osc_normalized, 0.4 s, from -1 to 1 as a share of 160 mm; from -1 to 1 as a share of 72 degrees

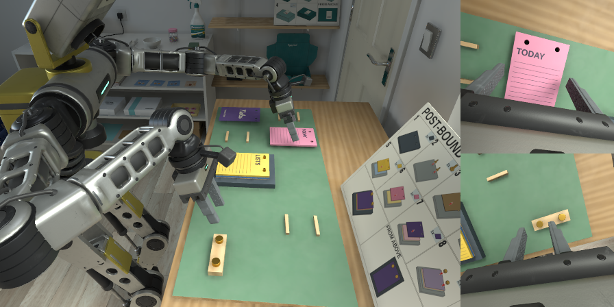R 382 -301 122, 33 -8 -94, -23 -97 0, 40. L 639 119 55, 37 -5 -93, -14 -99 0, 110. Base. Camera 394 -793 615, 3 81 -58, 100 -5 -2

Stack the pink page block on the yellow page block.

[0.000, 0.000, 0.000, 0.000, 0.000, 0.000, 0.28, -0.006, -0.001, -0.013, 0.000, 0.000, 0.000, -1.00, 0.000, 0.000, 0.000]
